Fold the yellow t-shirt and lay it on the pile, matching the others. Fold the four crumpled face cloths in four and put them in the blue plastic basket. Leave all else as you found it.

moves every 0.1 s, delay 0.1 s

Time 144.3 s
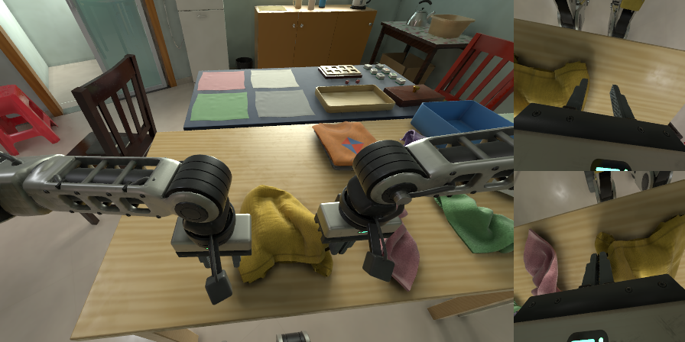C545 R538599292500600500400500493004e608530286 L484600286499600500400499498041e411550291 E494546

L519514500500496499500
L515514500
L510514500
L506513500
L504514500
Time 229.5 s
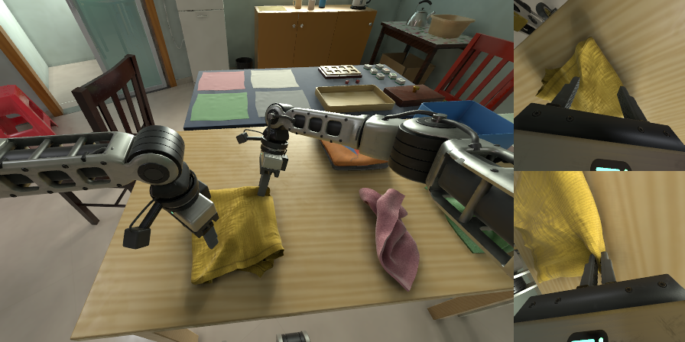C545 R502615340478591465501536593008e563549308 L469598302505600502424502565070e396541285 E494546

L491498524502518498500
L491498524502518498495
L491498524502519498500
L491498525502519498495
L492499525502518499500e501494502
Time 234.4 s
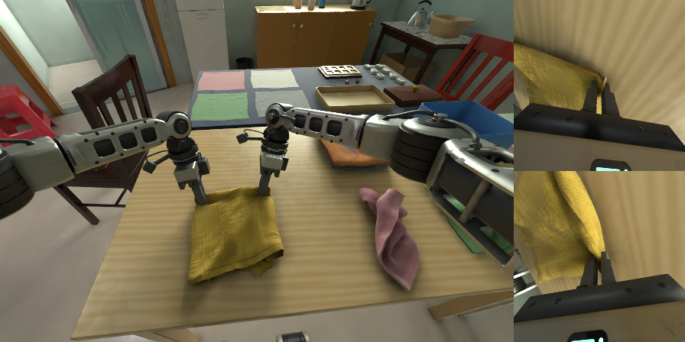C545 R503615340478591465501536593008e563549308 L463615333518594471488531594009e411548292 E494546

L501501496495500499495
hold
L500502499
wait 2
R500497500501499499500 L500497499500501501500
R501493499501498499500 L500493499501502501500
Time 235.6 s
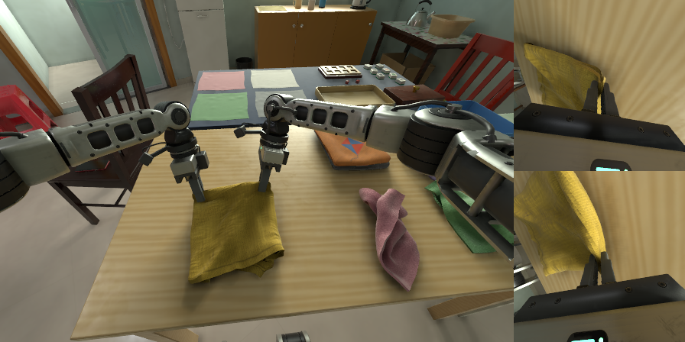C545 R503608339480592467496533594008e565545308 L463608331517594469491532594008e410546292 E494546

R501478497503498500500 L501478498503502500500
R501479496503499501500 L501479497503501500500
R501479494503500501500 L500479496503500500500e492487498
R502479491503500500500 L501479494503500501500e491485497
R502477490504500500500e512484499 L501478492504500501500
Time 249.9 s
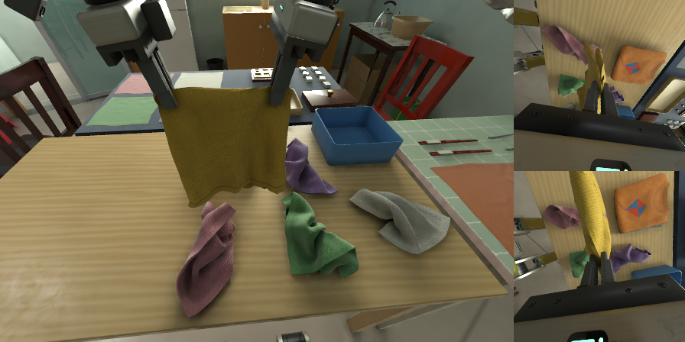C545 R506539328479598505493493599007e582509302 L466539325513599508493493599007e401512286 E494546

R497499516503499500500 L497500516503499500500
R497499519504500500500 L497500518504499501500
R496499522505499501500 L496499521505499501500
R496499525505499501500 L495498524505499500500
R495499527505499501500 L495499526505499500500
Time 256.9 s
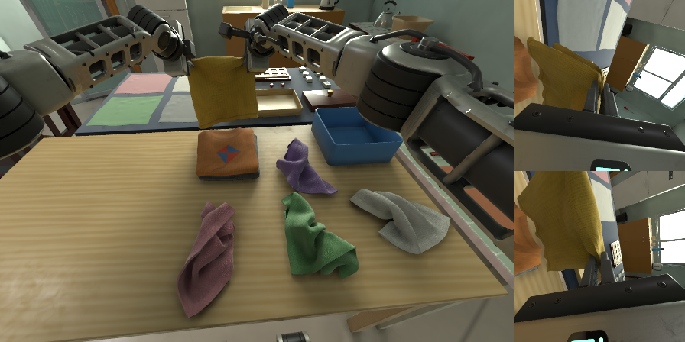C545 R492552417471553580495416554007e543526310 L452552413506554584494416554007e424528299 E494546

R500505493 L501505493
R501508489499500500500 L501508489499500500500
R502510487 L502510487
R502510486 L501511486
R502511485499500500500 L501512485499500500500
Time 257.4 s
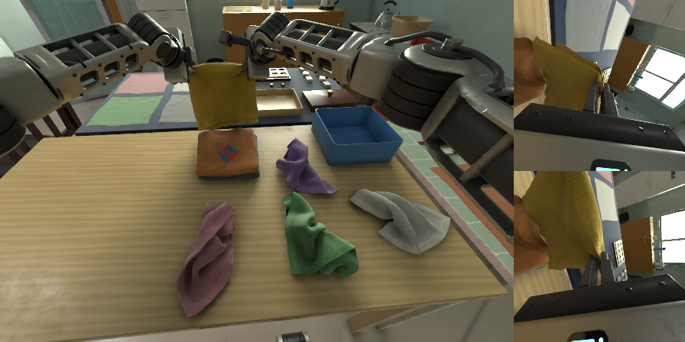C545 R493556412471554579495417555007e551527311 L453556408506555584494417555007e418529297 E494546

R502512485 L502512485
R502512485 L502511486499500500500
R502512486499500500500 L502512486
R501513486 L501513485499500500500
R501514485499500499500 L501514485e489501495
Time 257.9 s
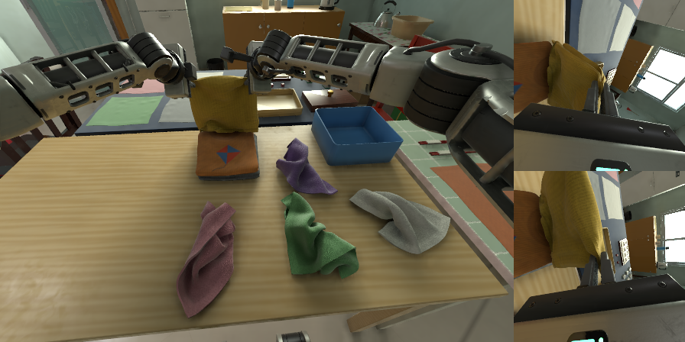C545 R494562404471555578495418557007e560528310 L453562400506556583494418556007e411531294 E494546

R502514484e512501499 L502514485499500500500e490501495
R502513484499499500500 L503514484
R502513485 L502514484499500500500
R502516484499500500500 L502515484
R502516484 L501515485499501500500
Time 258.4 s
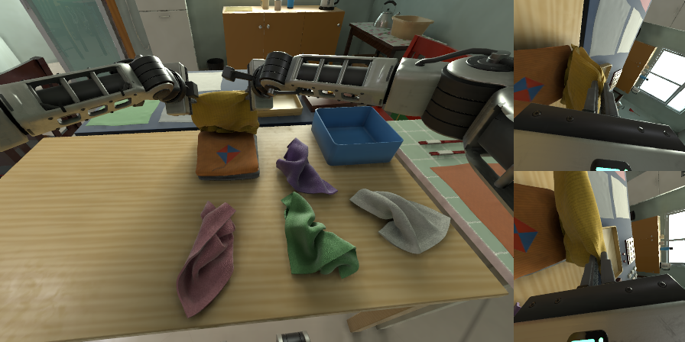C545 R494570395471557577494419558007e567530309 L454570391506558581494419558007e405533291 E494546

R501515484499500500500 L502515484
R502515485 L502515484499500500500
R502515485499500500500 L502515484
R502514485499500500500 L501514485499500500500
R501513485499500500500 L502514485
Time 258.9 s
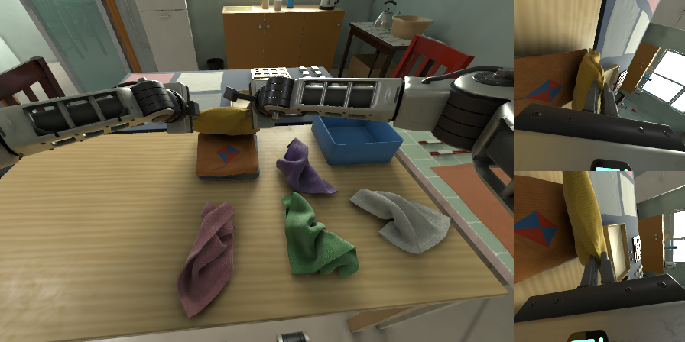C545 R495578386471558576494420559007e572534308 L455578382506559580494420559007e401537288 E494546

R502514485499500499500 L502514485499500500500
R502514485 L502514485
R502513484499500500500 L502514485499500500500
R501514484 L501513484
R502513485 L502514484
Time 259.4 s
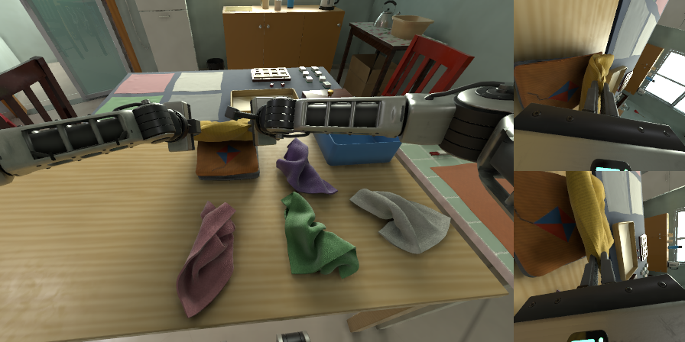C545 R496586378472560575494421561007e575537307 L456586374506561579494421561007e398541285 E494546

R502513485499500500500 L502513485499500500500
R502513485 L501513485
R502513485 L501513486
R501513486 L502513487499500499500
R501513488499500500500 L502512487
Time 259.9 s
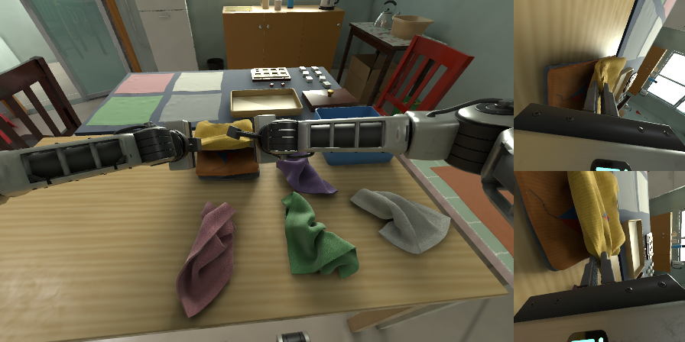C545 R497593370472561574494422562007e578542305 L457593366506562578494422562007e395545282 E494546

R501513488 L501512488
R502512488e502503498 L501513488e498503497
R502512488499500500500e502503498 L502512488499500500500e499502498
R501512489 L502512489
R501512490499500499500 L501512490499500500500
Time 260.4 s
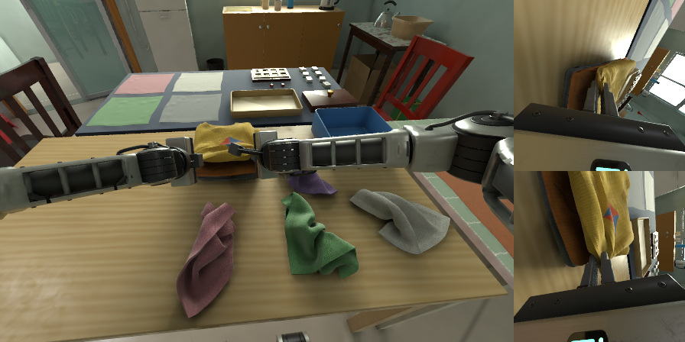C545 R498600363472562573494423563007e580545304 L457600359506563578494423563007e394548280 E494546

R501509492 L501509492499500500500
R501507494 L501507494
L500504497
R500501499
hold
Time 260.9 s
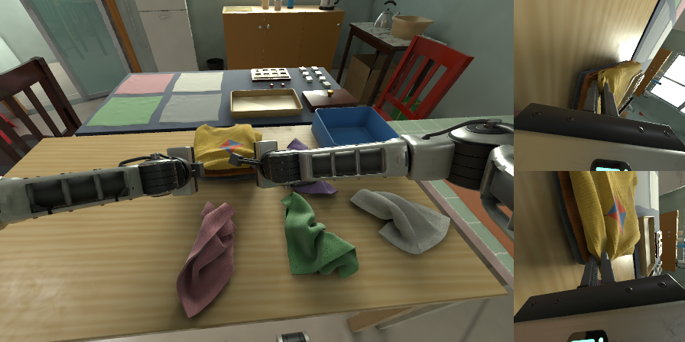C545 R498604360472563573494423564007e580548303 L458604356506563577494423564007e393551279 E494546

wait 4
R500501498 L500501498
R501501496 L500501495
R502501494 L500501493
R502501493 L500501493
R501501494499500500500 L500502494
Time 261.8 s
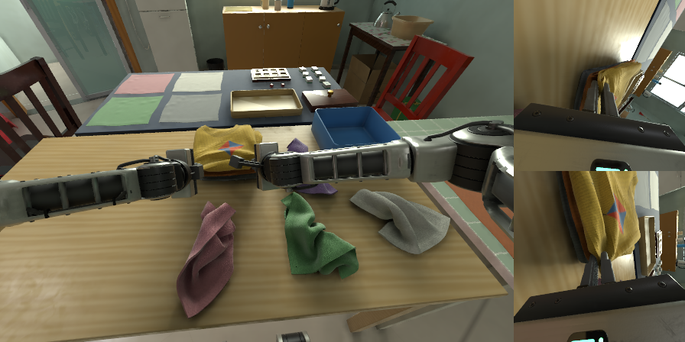C545 R498604358472562573494423564007e581549303 L458604354506563577494423564007e393551278 E494546

R501501495 L500502495
hold
R500501499
hold
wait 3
R500499500500500500513 L500499500499500500513
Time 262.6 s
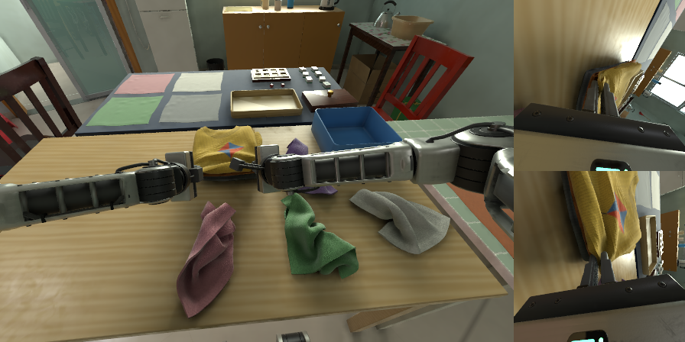C545 R499604357472563573494423564007e582549302 L457604353506563577494423564007e392552278 E494546

R500498500 L500498500
hold
R500498500 L500498500
R501497496 L501497496
R501496491 L501496492
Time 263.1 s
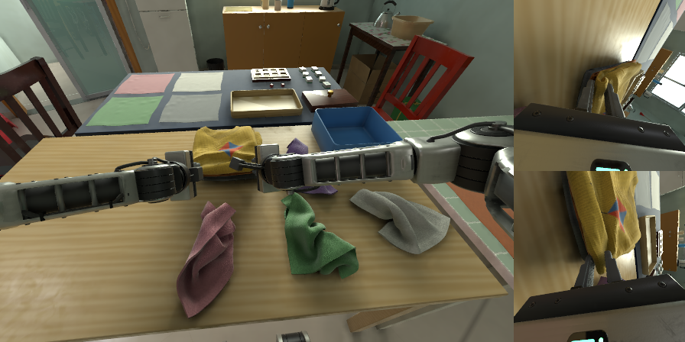C545 R499604356472563572494424564020e582549302 L458604352506564577494424564020e392551278 E494546

R501495488499500500500 L502494488499500500500
R502493486498500500503 L502493486498500500503
R502491485498500500500 L501492485498500500500
R502491486498500500500 L501491485498500499504
R503490488496500499500 L501489487497500499500
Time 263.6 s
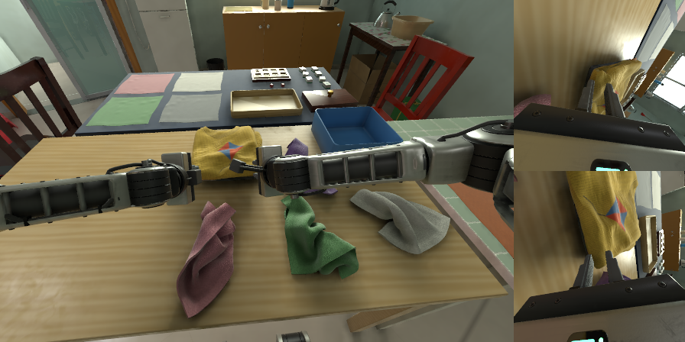C545 R499600350472565571494425566023e584547302 L458600346506566575494425566020e390550276 E494546

R504488489495500499503 L499488489495500500506
R506486489493500499500 L497486489492500499500
R508484490490500499503e508480500 L495484488490500499504
R510483490488500498500e508476500 L493482487488500499500
R510481490487500498504 L492482488487500499503
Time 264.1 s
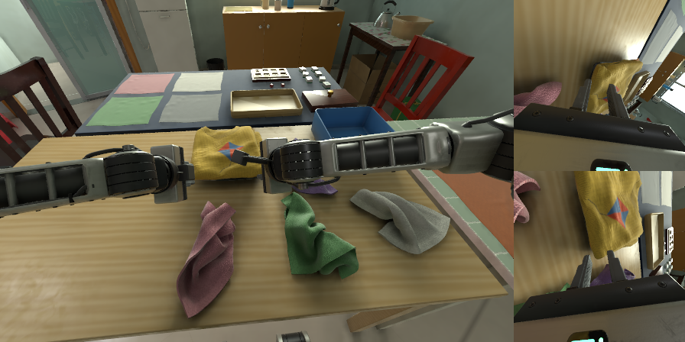C545 R502593344473573563493433574029e588541301 L457593339507574567493433574030e387544274 E494546

R511480491486500499500 L491481488486500498500
R512481491485500499503 L491481489485500498503e496479498
R512482491485500498500 L491481490485500498500
R511482492486500498500 L491482490486500498500
R510483493487500498500 L492484491487500499500
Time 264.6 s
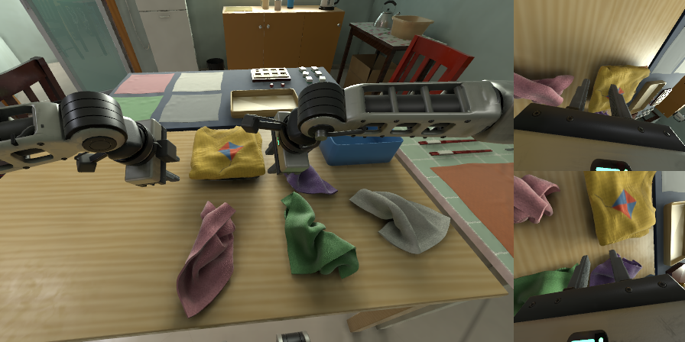C545 R508583338475587542491455589036e592530300 L452582333510588546491455589036e384534273 E494546

R509486495489500499504 L493486493489500499504
R508489496491500499500 L494489494491500499500
R506492497493500499500 L495491496493500499500
R503496498496500499500
L500499500499500500500
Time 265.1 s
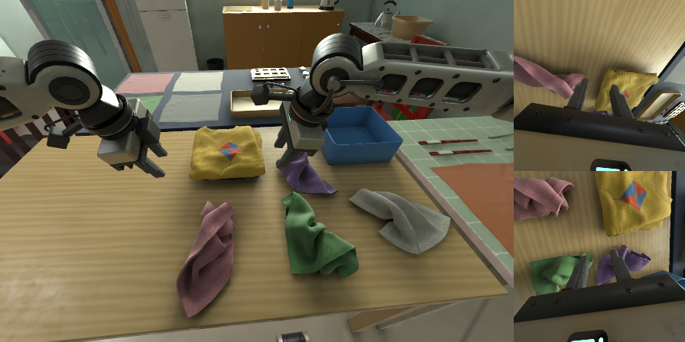C545 R513575335477594524490473596040e594526299 L448575329511595528491473596040e383530272 E494546

L500500500
hold
hold
R499501497501498501500
R498503493503495502500
R497505489505492502500
